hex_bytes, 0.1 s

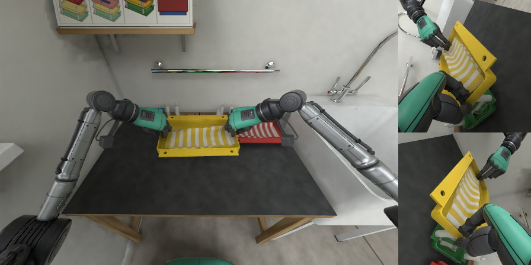R 133 356 378, -1 90 43, -100 -2 2, 0, tips 15 36 125, 26 48 125, 6 50 125, -10 43 56, -22 42 51. L -144 356 371, -1 91 42, -100 0 -3, 0, tips 16 -39 124, 23 -53 125, 6 -52 124, -10 -43 56, -22 -41 51. Base. Head 0 33. Camera 511, 0 69 73, 100 0 0

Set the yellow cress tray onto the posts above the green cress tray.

800800800800800800FFF800800800800800800800800800800800800800800800800800800800800800FE6800800800800800800800800800800800800800800800821800800800800
